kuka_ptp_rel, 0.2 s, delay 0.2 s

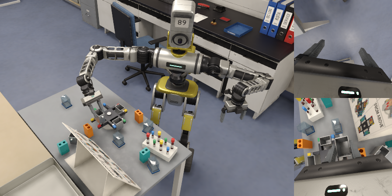R joints 91 82 -93 95 -61 63 -53, 464 -362 160, 32 52 -79, 85 -52 0, 40. L joints -6 82 21 128 -87 106 -116, 299 370 173, 0 0 -100, -46 89 0, 110. Torso joints 381. Base. Camera 1452 187 1202, -74 -20 -64, -27 96 2

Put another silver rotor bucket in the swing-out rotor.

R: PTP_REL {A1 -0.58, A2 0.49, A3 -0.28, A4 -0.08, A5 0.34, A6 -0.47, A7 -1.05}
R: GRIP(33.6)
L: PTP_REL {A1 -0.02, A2 -0.14, A3 0.14, A4 0.08, A5 -0.04, A6 0.16, A7 0.03}
